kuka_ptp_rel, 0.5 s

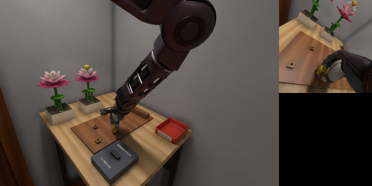R joints 39 67 -100 98 -22 -16 92, 348 -278 47, 0 0 -100, 89 45 0, 17, tips 13 23 105, 20 55 106, 5 52 105, -8 34 55, -18 33 50. Torso joints 824. Base. Camera -127 -368 402, 92 0 -38, 3 -100 7

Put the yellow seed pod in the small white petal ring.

PTP_REL {A1 10.21, A2 3.62, A3 -8.98, A4 6.50, A5 6.39, A6 -1.77, A7 -3.66}
GRIP(1.4)
SET_thumb({thumb_x 0.1, thumb_y 2.0, thumb_z -1.0})
SET_index({index_x 0.0, index_y -1.5, index_z -0.6})
SET_middle({middle_x 0.0, middle_y -3.0, middle_z -1.0})
SET_ring({ring_x 0.1, ring_y 0.0, ring_z -3.4})
SET_little({little_x 0.9, little_y 1.0, little_z -2.4})
